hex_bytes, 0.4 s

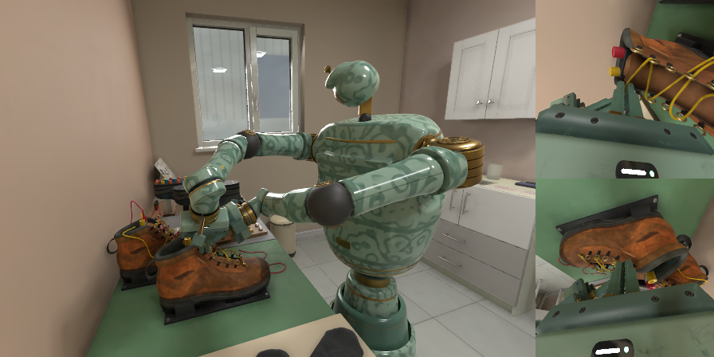R -180 319 594, -18 90 40, -95 -6 -31, 4. L -186 319 630, -83 37 -42, 36 93 13, 4. Base. Camera 1280, -1 22 97, 100 3 0

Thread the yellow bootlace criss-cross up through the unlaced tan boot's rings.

800800800800800800FFE8088007FE80D8027FBD3A800800800
